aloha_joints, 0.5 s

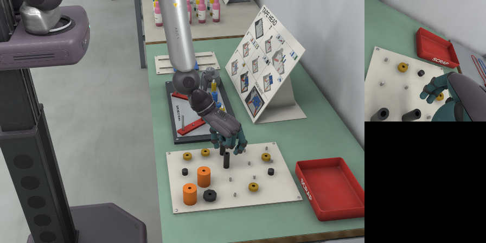R joints 9 72 -21 98 -21 -26 40, 534 -227 76, 0 0 -100, 89 -46 0, 44, tips 15 18 124, 24 76 125, 7 77 125, -10 40 66, -22 39 60. Torso joints 907. Base. Camera 330 -1174 845, 7 82 -57, 99 -11 -3
[0.161, 1.254, -0.371, 1.702, -0.364, -0.461, 0.697, 0.46, 0.015, 0.018, 0.124, 0.024, 0.076, 0.125, 0.007, 0.077, 0.125, -0.010, 0.040, 0.066, -0.022, 0.039, 0.060, 0.907, 0.000, 0.000, 0.000]

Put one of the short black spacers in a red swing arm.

[0.158, 1.366, -0.371, 1.628, -0.309, -0.491, 0.683, 0.12, 0.015, 0.034, 0.124, 0.024, 0.060, 0.125, 0.007, 0.062, 0.125, -0.010, 0.040, 0.066, -0.021, 0.039, 0.059, 0.907, 0.000, 0.000, 0.000]
